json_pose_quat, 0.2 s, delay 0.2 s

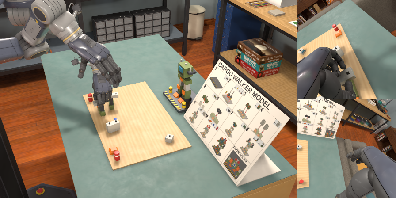R 483 -61 411, 0 0 -100, 100 0 0, 96, tips 15 -12 123, 21 106 124, 4 106 125, -13 107 122, -28 104 102. L 324 235 68, -14 -10 -99, -60 80 0, 17, tips 17 -25 106, 17 -69 107, 6 -44 74, -10 -40 66, -21 -39 59. Base. Camera 827 -809 914, -20 78 -59, 97 25 -1
{"right": {"position": [0.483, -0.061, 0.411], "rotation": [0.000, -0.707, -0.707, 0.002], "gripper": 0.096, "thumb": [0.015, -0.012, 0.123], "index": [0.021, 0.106, 0.124], "middle": [0.004, 0.106, 0.125], "ring": [-0.013, 0.107, 0.122], "little": [-0.028, 0.104, 0.102]}, "left": {"position": [0.324, 0.235, 0.068], "rotation": [0.082, 0.316, -0.945, 0.027], "gripper": 0.017, "thumb": [0.017, -0.025, 0.106], "index": [0.017, -0.069, 0.107], "middle": [0.006, -0.044, 0.074], "ring": [-0.010, -0.040, 0.066], "little": [-0.021, -0.039, 0.059]}, "base": [0.000, 0.000, 0.000]}

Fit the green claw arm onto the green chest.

{"left": {"gripper": 0.010, "thumb": [0.017, -0.029, 0.106], "index": [0.018, -0.062, 0.107], "little": [-0.022, -0.039, 0.059]}}
